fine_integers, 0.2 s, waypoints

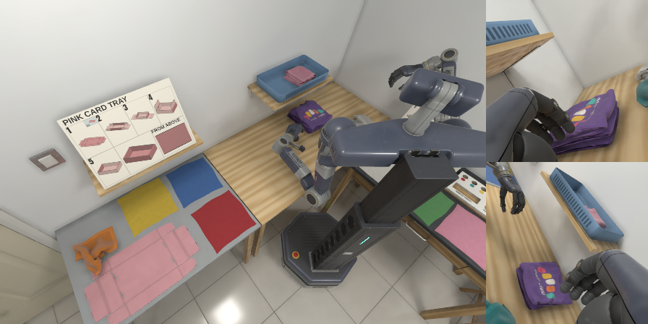R 568 -268 406, 4 24 -97, 14 96 24, 41, tips 15 19 125, 21 75 125, 4 75 125, -13 76 122, -28 78 109. L 416 231 171, 42 -41 -81, -73 38 -57, 34, tips 15 -22 124, 21 -72 125, 4 -71 125, -13 -72 121, -28 -74 109. Base. Camera -531 584 1225, 58 -2 -81, 0 -100 2
56758,-26783,40558,2266,30909,3789,4103,1453,1873,12466,2109,7479,12524,407,7473,12528,-1256,7565,12156,-2769,7756,10897,41577,23061,17119,-14029,24627,-8934,3417,1474,-2249,12400,2098,-7202,12548,414,-7129,12511,-1267,-7191,12145,-2795,-7433,10911,0,0,0

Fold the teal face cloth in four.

56756,-26702,38576,2259,30911,3793,4126,1485,1812,12440,2115,7498,12524,409,7464,12529,-1253,7576,12155,-2760,7693,10895,41613,23092,15179,-14038,24622,-8943,3423,1497,-2283,12404,2092,-7119,12544,416,-7135,12507,-1265,-7202,12145,-2786,-7374,10911,-9,10,-1
